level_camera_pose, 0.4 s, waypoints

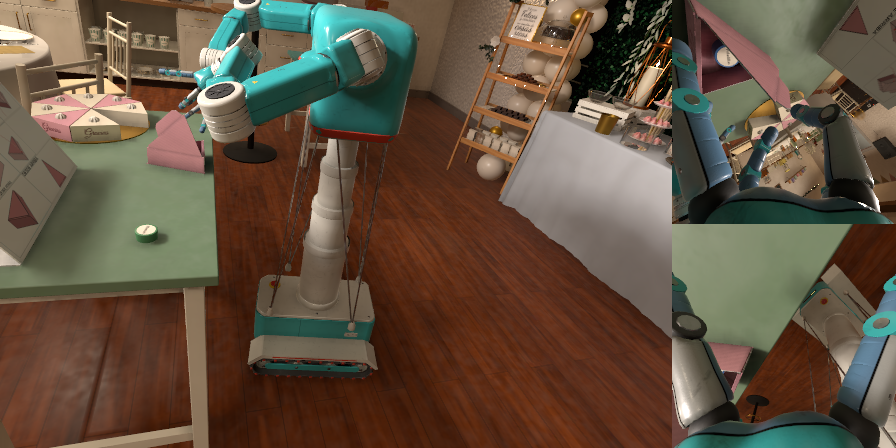R -335 490 1271, -1 99 -14, 100 0 -3, 126, tips 0 -104 100, 104 0 100, 0 103 102, -104 0 100. L -351 350 1077, -71 71 5, -9 -2 -100, 24, tips 0 19 123, 96 0 108, 0 -19 123, -93 0 111. Base. Camera 1346, 8 52 85, 99 -15 0
R416623568499599486600500497126t500500500i500500500m500500500r500500500 L412587519429571505491498400024t500500500i500500500m500500500r500500500 B500500500

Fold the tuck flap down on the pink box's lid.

R417625568499599486600500497126t500499499i501500499m500502497r499500499 L410589519429571505491498400024r497500497
